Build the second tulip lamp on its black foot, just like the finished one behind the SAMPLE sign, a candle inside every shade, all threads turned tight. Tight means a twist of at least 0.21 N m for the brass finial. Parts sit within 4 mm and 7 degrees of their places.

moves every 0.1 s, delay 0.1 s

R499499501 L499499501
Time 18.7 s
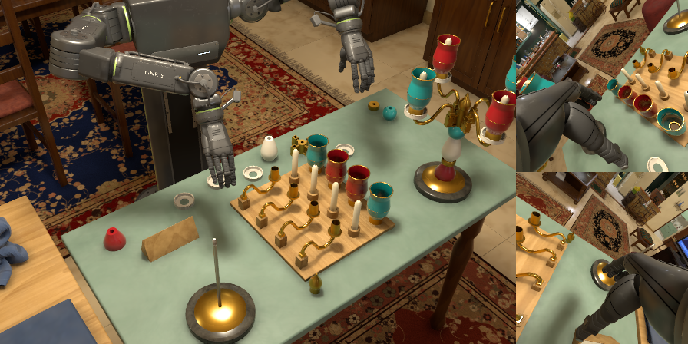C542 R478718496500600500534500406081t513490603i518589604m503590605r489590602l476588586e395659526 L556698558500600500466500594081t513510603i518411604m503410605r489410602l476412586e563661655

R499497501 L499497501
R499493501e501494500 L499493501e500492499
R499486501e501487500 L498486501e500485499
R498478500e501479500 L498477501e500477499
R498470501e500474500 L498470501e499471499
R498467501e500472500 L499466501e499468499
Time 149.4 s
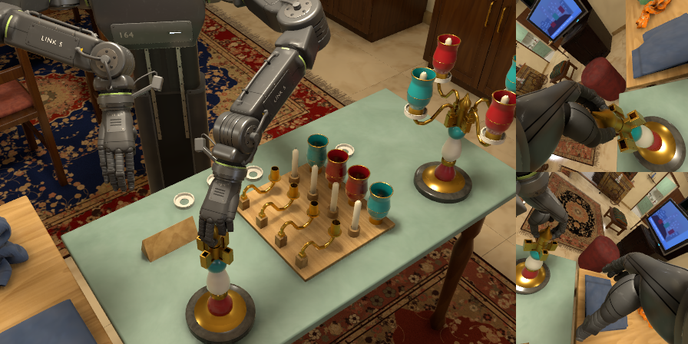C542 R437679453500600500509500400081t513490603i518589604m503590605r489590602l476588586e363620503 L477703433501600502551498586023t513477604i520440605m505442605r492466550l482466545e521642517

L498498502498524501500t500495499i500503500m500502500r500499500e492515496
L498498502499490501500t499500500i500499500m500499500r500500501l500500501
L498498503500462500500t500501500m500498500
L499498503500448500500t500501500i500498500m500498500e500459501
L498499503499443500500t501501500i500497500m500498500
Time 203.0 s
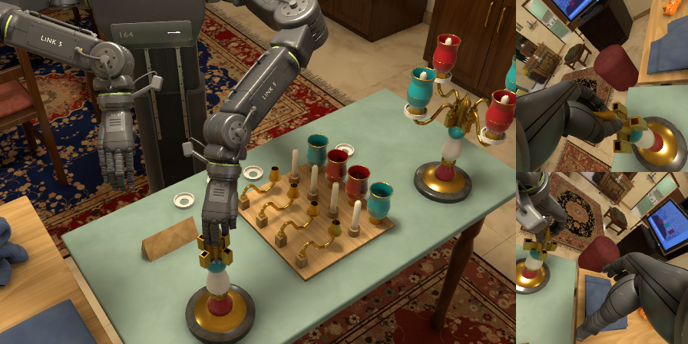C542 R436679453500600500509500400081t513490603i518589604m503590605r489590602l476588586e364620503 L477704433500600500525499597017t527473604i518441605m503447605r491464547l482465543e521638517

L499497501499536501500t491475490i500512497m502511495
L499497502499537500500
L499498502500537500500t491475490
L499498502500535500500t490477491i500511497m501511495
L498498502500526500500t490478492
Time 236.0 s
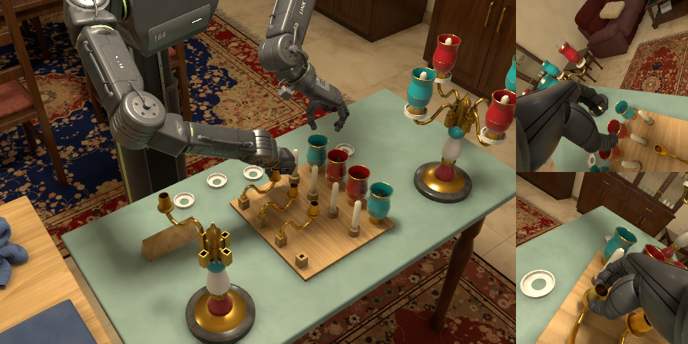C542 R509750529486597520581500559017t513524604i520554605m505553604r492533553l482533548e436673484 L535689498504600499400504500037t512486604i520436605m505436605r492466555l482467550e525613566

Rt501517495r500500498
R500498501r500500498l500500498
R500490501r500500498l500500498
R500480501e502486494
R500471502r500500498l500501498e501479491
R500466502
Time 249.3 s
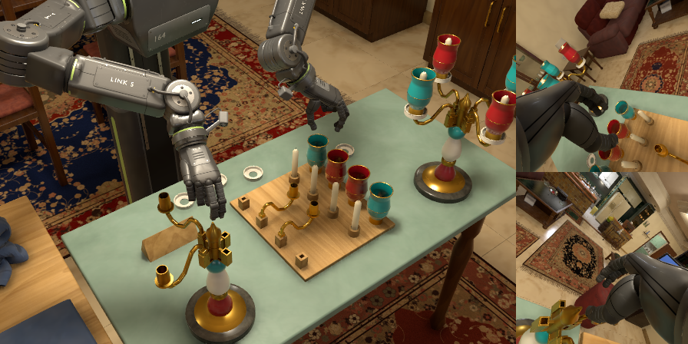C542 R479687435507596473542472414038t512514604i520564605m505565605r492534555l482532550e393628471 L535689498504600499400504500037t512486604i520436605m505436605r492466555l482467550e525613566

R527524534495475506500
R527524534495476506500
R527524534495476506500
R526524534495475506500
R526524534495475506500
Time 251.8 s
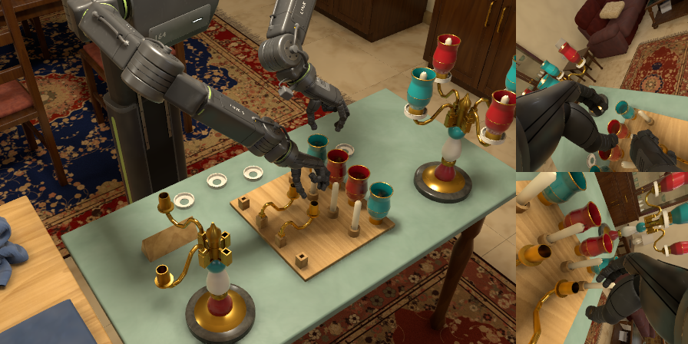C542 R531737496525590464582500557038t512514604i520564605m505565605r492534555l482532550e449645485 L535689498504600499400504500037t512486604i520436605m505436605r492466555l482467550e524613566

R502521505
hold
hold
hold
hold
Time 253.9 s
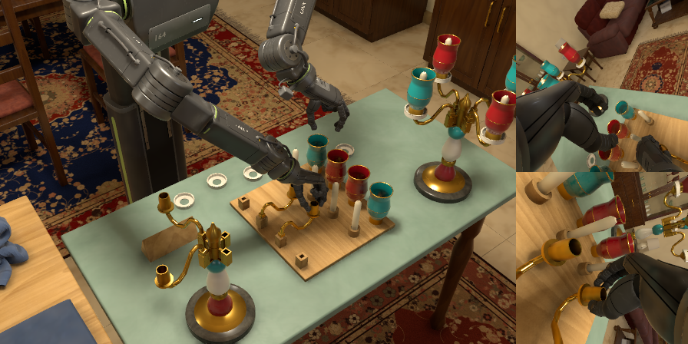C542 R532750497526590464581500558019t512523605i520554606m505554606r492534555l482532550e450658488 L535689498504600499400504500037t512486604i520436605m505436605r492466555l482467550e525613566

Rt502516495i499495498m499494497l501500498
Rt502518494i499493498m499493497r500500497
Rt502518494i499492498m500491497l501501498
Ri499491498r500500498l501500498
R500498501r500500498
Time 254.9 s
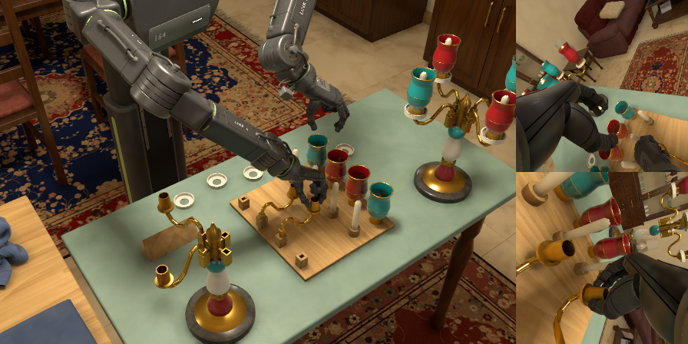C542 R532744497526590464581500558017t513524604i520553605m505554605r492534549l482533544e449652486 L535689498504600499400504500037t512486604i520436605m505436605r492466555l482467550e525613566

R496465499t501519494i499493498m500492497r500501498l500501499
R489465494500503501500t500515495i499493498m500493497
R480464488500506501500t500517494e485463489
R467462480500511501500i498492497m500492497r500501499l500501500e474461484
R457460474500514501500e464461481
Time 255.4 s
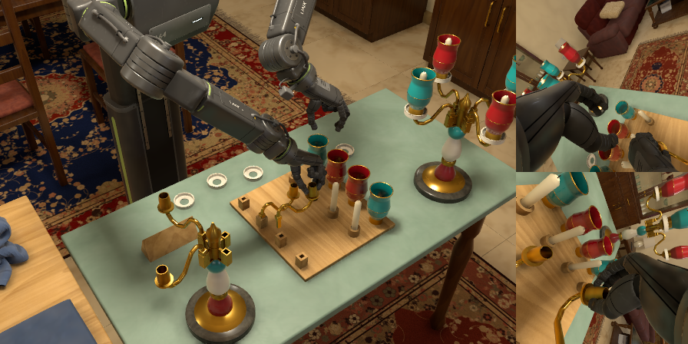C542 R527730494524590463584500554017t513525604i520554605m505554605r492535547l482534543e445639482 L535689498504600499400504500037t512486604i520436605m505436605r492466555l482467550e525613566

R451458470500517501500r499501500e452465478
R448458469500518501500e444471478
R447458468500518501500e437479479
R447458468500518501500e433486482
R448458468500517501500e431492486
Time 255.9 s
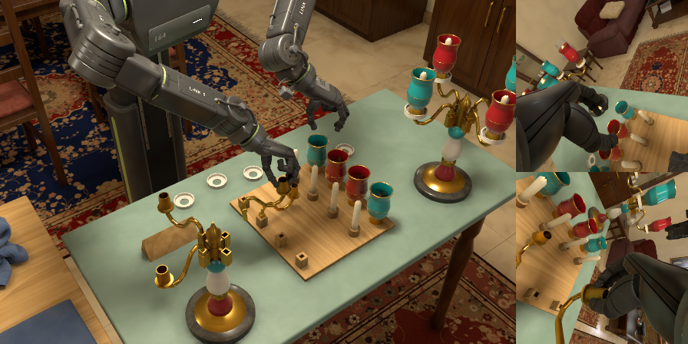C542 R507714481515590459594500533016t513525604i519552604m505554605r491535547l482535543e422628473 L535689498504600499400504500037t512486604i520436605m505436605r492466555l482467550e525613566

R449458467500518501500e429498490
R454456464500518501500e434502495
R460455459500519502500e443503499
R472453453500519502500e460497502
R484453448500520502500t499516494m500491496r500501499
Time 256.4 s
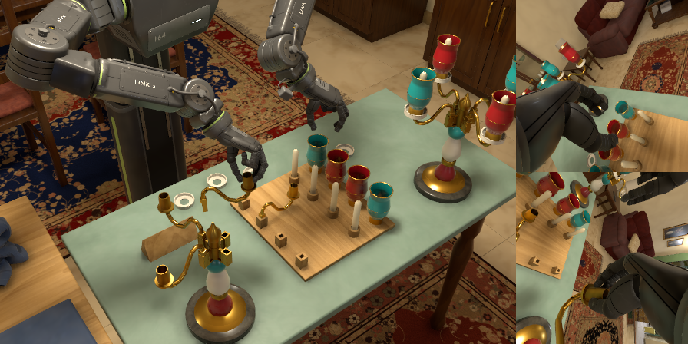C542 R490697466503590457600501509016t513525604i519552604m505554605r491535547l482535543e397628471 L535689498504600499400504500037t512486604i520436605m505436605r492466555l482467550e525613566

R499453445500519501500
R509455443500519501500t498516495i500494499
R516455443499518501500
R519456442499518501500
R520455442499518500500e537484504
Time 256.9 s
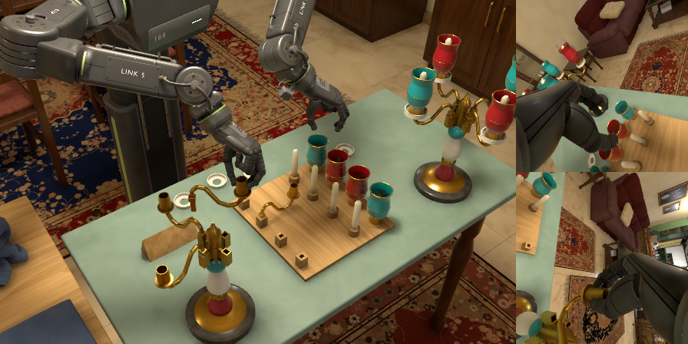C542 R492680443491590458599502484016t512525604i520551605m505555605r491536547l482535543e400622472 L535689498504600499400504500037t512486604i520436605m505436605r492466555l482467550e525613566

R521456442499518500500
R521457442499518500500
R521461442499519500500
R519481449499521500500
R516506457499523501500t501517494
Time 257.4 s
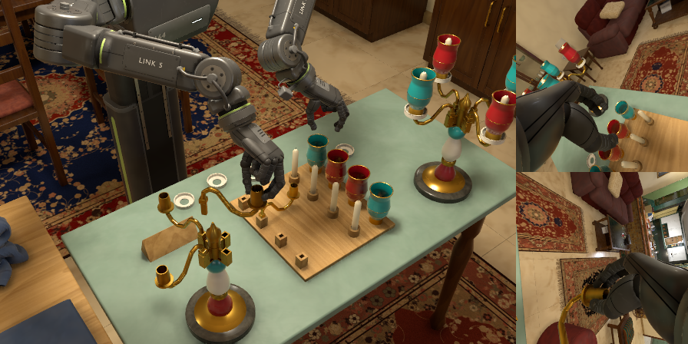C542 R499665419480590462592503460016t511525604i520551605m505555605r491536547l482535543e417619474 L535689498504600499400504500037t512486604i520436605m505436605r492466555l482467550e525613566

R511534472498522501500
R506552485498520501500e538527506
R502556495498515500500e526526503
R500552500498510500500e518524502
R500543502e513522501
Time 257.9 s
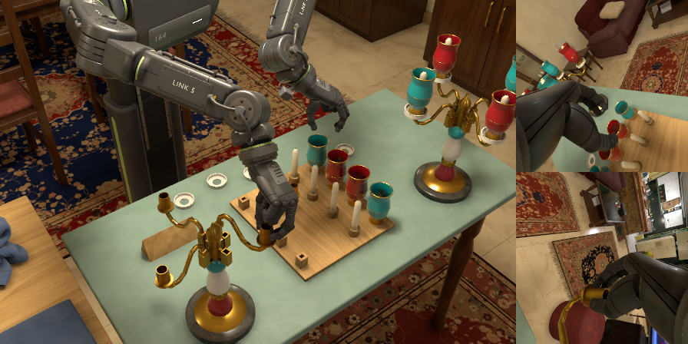C542 R502682412471590468579503438016t512525604i520552605m505555605r491536547l482535543e431628476 L535689498504600499400504500037t512486604i520436605m505436605r492466555l482467550e524613566

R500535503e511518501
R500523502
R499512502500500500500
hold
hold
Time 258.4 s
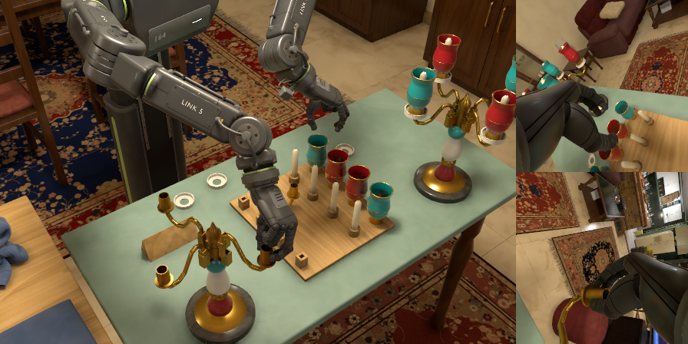C542 R502691412470590468578503437016t512525604i520552605m505555605r491536547l482535543e432632476 L535689498504600499400504500037t512486604i520436605m505436605r492466555l482467550e525613566

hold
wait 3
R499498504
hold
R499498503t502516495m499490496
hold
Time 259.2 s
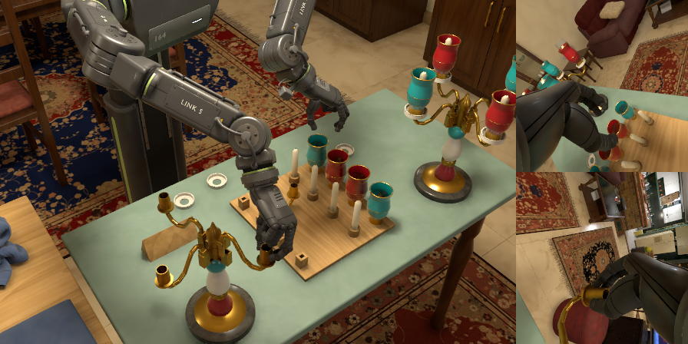C542 R502691412470590468578503437016t512525604i520552605m505555605r491536547l482535543e432632476 L535689498504600499400504500037t512486604i520436605m505436605r492466555l482467550e525613566

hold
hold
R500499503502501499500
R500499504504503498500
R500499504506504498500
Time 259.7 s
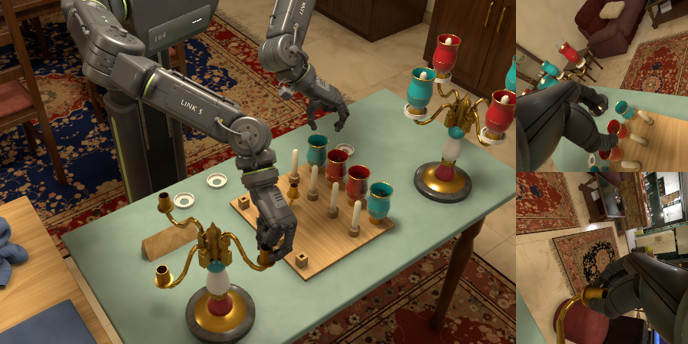C542 R502691412471591469577503436015t513525604i520552605m504554605r491536547l482535543e432632476 L535689498504600499400504500037t512486604i520436605m505436605r492466555l482467550e525613566

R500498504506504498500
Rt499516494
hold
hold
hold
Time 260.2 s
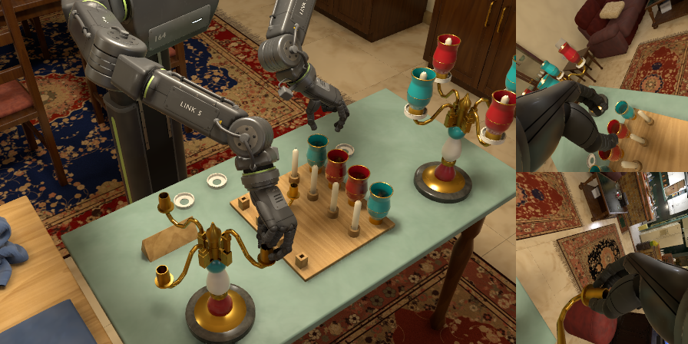C542 R502691413471593475575506434015t513525604i520552605m504554605r491536547l482535543e433633476 L535689498504600499400504500037t512486604i520436605m505436605r492466555l482467550e525613566

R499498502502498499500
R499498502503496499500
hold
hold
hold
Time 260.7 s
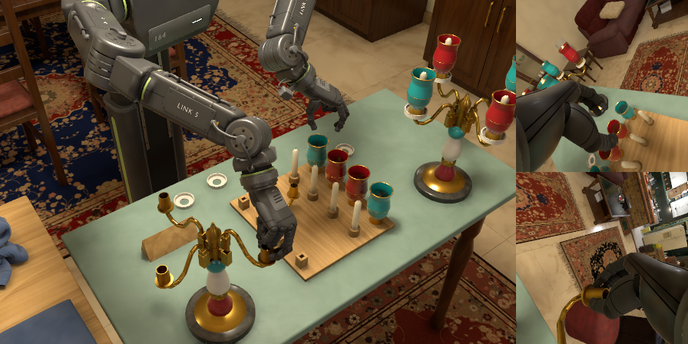C542 R502691413473593477577507437015t513525604i520552605m504554605r491536547l482535543e432633476 L535689498504600499400504500037t512486604i520436605m505436605r492466555l482467550e525613566

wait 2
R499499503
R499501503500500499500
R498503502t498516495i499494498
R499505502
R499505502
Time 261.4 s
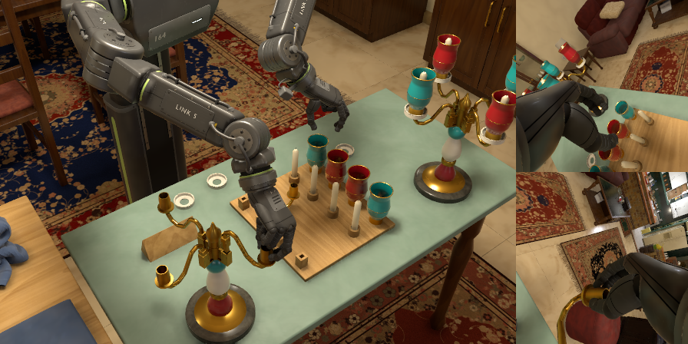C542 R502692413474594477577506437015t512525604i520551604m504554605r491536547l482535543e432634475 L535689498504600499400504500037t512486604i520436605m505436605r492466555l482467550e525613566

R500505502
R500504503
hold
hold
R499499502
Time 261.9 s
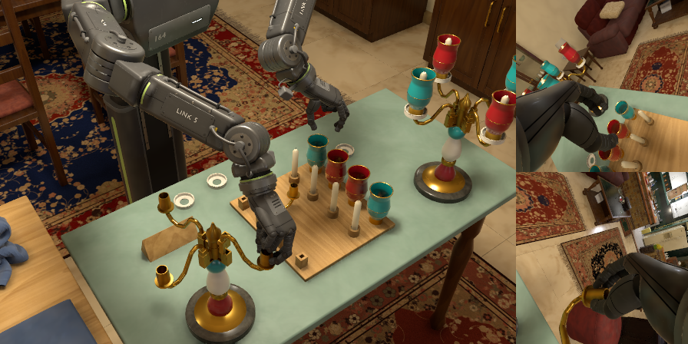C542 R502694413474594477577506437015t510525604i520551604m504555605r491536547l482535543e432635475 L535689498504600499400504500037t512486604i520436605m505436605r492466555l482467550e525613566

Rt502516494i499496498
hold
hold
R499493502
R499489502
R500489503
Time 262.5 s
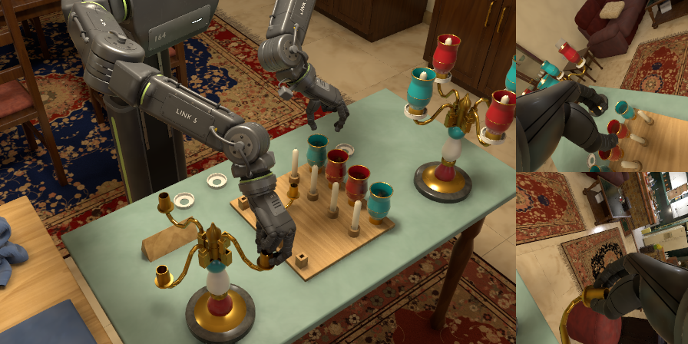C542 R502694413474594477577506437015t511526604i520551604m504555605r491536547l482535543e432634475 L535689498504600499400504500037t512486604i520436605m505436605r492466555l482467550e525613566

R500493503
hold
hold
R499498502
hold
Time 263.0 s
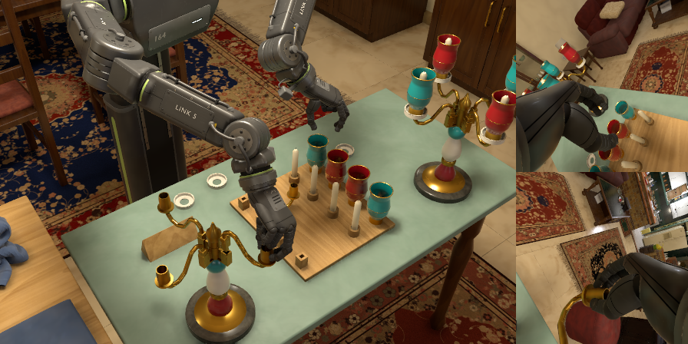C542 R502692413474594477577506437015t512526604i520551604m504555605r491536547l482535543e432634475 L535689498504600499400504500037t512486604i520436605m505436605r492466555l482467550e525613566

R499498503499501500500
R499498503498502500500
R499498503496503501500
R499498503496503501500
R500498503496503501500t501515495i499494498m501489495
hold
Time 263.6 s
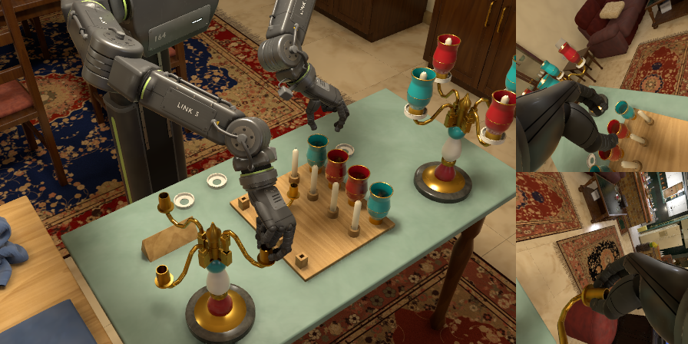C542 R502692413473593474575504434015t512526604i520551604m505555605r491536547l482535543e432633475 L535689498504600499400504500037t512486604i520436605m505436605r492466555l482467550e525613566

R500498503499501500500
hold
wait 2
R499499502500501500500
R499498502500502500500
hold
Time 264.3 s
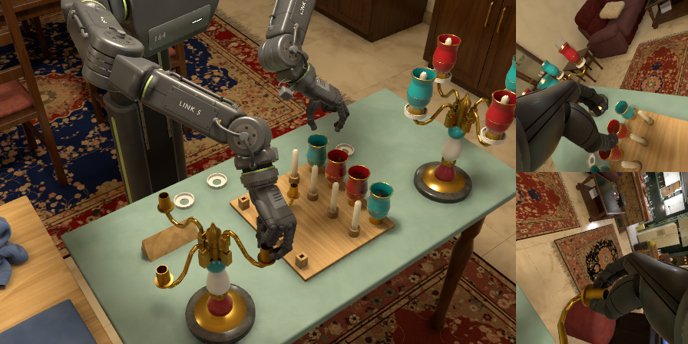C542 R502691413473593474574503433015t512525604i520551604m506555605r491536547l482535543e432633476 L535689498504600499400504500037t512486604i520436605m505436605r492466555l482467550e525613566

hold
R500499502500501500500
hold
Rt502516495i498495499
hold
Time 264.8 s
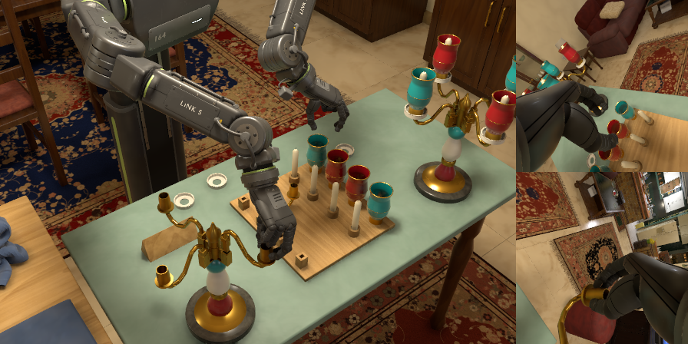C542 R502691413472593475573503432015t512525604i520551604m506555605r491536547l482535543e433633476 L535689498504600499400504500037t512486604i520436605m505436605r492466555l482467550e525613566

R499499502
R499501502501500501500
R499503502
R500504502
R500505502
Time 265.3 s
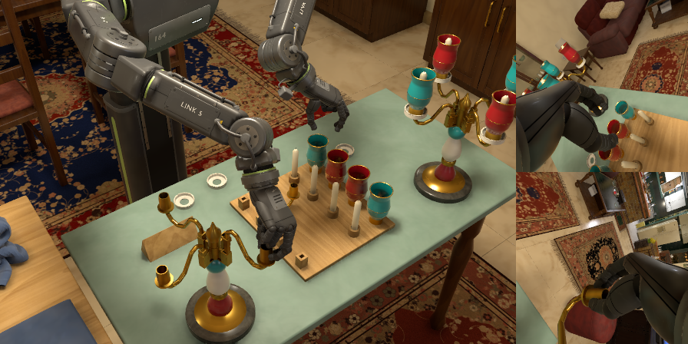C542 R502692413471593476573504432016t513525604i519551604m506554605r491536547l482535543e433634476 L535689498504600499400504500037t512486604i520436605m505436605r492466555l482467550e525613566

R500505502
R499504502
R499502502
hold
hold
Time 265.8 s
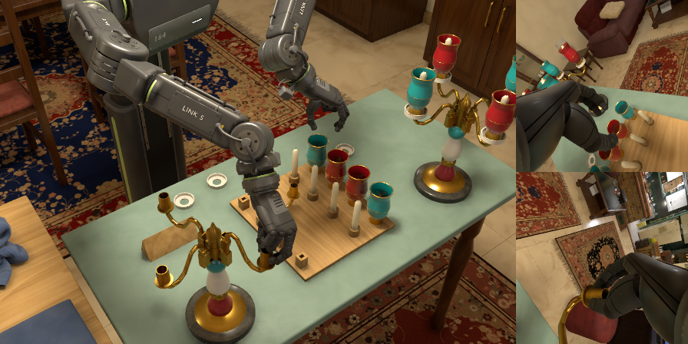C542 R502694413471593476573505432016t513525604i519551604m506554605r491536547l482535543e434635476 L535689498504600499400504500037t512486604i520436605m505436605r492466555l482467550e525613566

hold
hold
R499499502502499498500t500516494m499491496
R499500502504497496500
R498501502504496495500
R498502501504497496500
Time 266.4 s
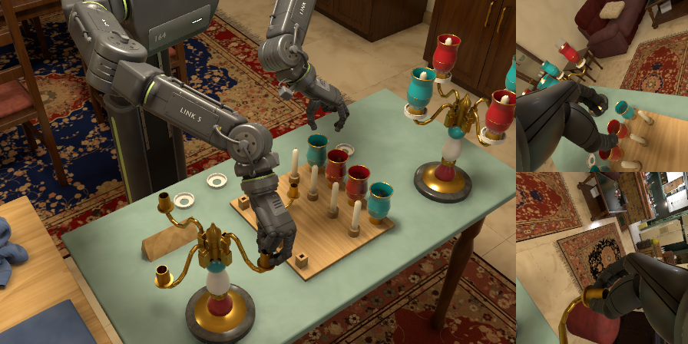C542 R502695413475594478575505434015t513525604i519551604m505554605r491536547l482535543e432635475 L535689498504600499400504500037t512486604i520436605m505436605r492466555l482467550e525613566

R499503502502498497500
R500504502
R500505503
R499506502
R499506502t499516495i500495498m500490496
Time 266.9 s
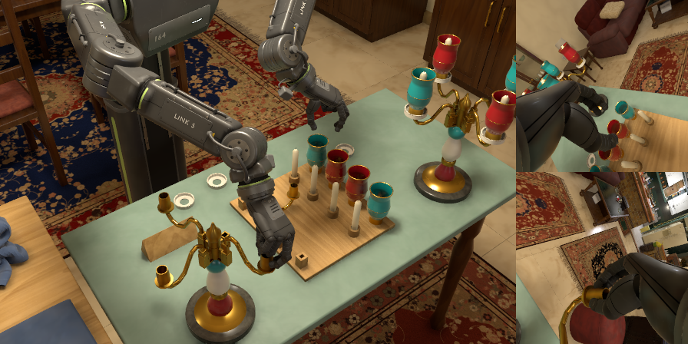C542 R502697413477595479576504435015t513525604i519551604m505554605r491536547l482535543e431637475 L535689498504600499400504500037t512486604i520436605m505436605r492466555l482467550e525613566

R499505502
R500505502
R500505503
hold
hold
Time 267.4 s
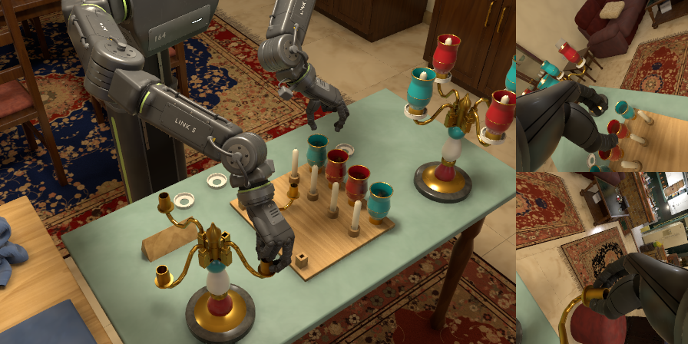C542 R502700413477595479576504435015t512525604i520551604m505555605r491536547l482535543e432638475 L535689498504600499400504500037t512486604i520436605m505436605r492466555l482467550e525613566

hold
R499499502
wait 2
Rt500508498i499498499m500495498
Rt499500500i500499500m500499500
Rt500499500i500501500m500501500
R499497502t500499500i500502500m500502500
R499488502t500498500i500502500m500502500e502494502
R499477503t500497500i500503500m500502500e502488501
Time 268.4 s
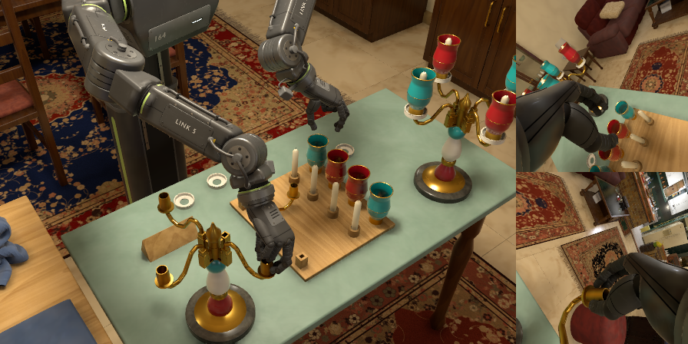C542 R502699413477595479576504435020t512523604i520553604m505558605r491536547l482535543e431638475 L535689498504600499400504500037t512486604i520436605m505436605r492466555l482467550e525613566

R499466503500498500500t500491500i500509501m500508500r500499503l500500501
R499460504500495500500t501492500i500509501m500507500l501498503
R498459512501489500500i500508501r500498506l500498504
R495465522501484500500r500500503l500499502
R493485539501480499500r500500503l500500501
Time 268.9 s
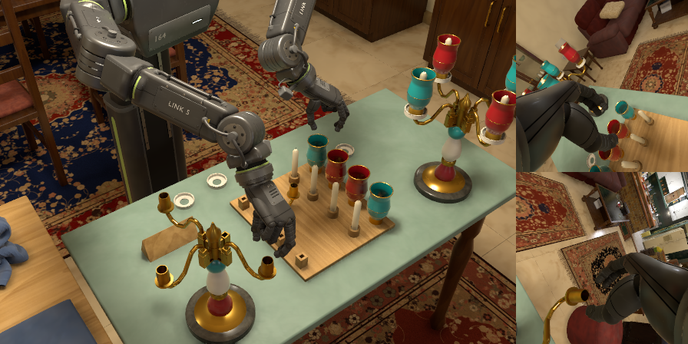C542 R502686415479595478582504442037t512515604i520564605m505565605r491534552l482533547e426630474 L535689498504600499400504500037t512486604i520436605m505436605r492466555l482467550e524613566

R490506553501478499500r500500502l501500501e460491491
R489523563502478499500e463497492
R488531567502478500500r500500502l500500501e466501494
R489533569502478500500l500500501e472506495
R489535570502478499500r500500501l500500501e476508496
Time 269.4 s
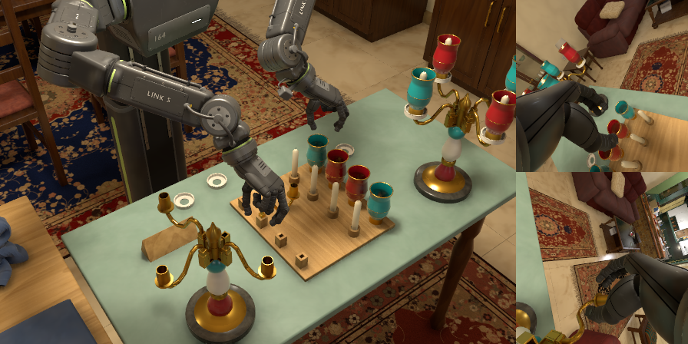C542 R498692437487595473595504468038t513514604i520564606m505565605r491534555l482533548e411628471 L535689498504600499400504500037t512486604i520436605m505436605r492466555l482467550e525613566

R490535570503478499500r500499501l500500501
R492535570503478499500l500500501
R497535569503477500500
R503536569502477500500l501500501
R511536567502477500500
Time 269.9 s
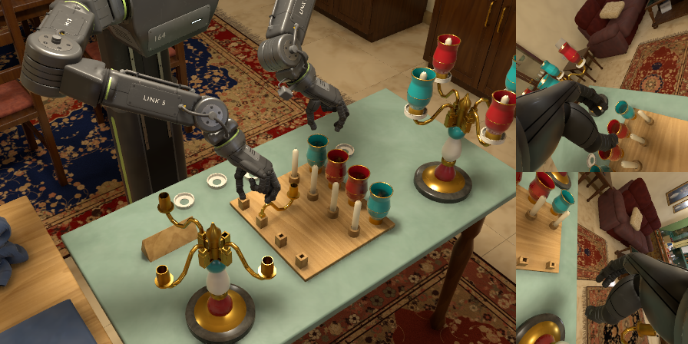C542 R497706463497596473600503498038t513514604i520564606m505565605r491534556l482533549e406633470 L535689498504600499400504500037t512486604i520436605m505436605r492466555l482467550e525613566

R518536566502477499500e528517501
R524535563502477499500e535517503
R527534562502478499500
R530534561502478499500
R531534561502478499500
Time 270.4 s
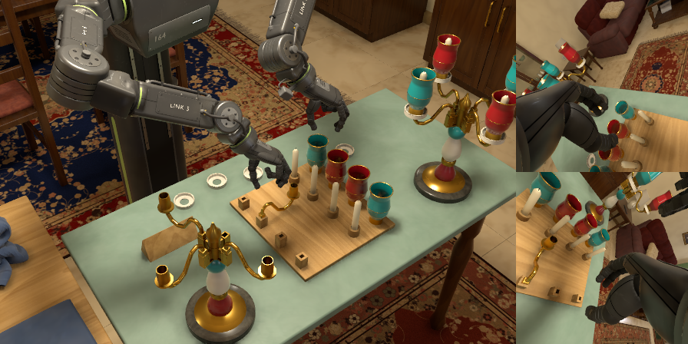C542 R506720487505597475596502529038t513514604i520564606m505565605r491534556l482533550e419640471 L535689498504600499400504500037t512486604i520436605m505436605r492466555l482467550e524613566

R531534560502478499500
R531534559501478499500
R528534553501480499500e548520522
R524534545501483499500e544517523
R516533531501489499500
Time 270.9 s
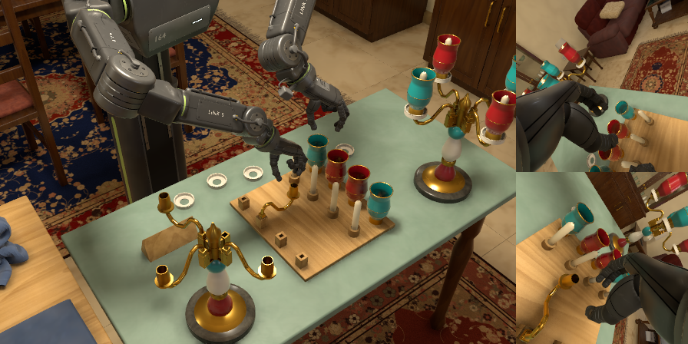C542 R518733509512597479584501554038t513514604i520564606m505565605r491534556l482533550e438649478 L535689498504600499400504500037t512486604i520436605m505436605r492466555l482467550e524613566

R508531518
R503522508
hold
hold
hold
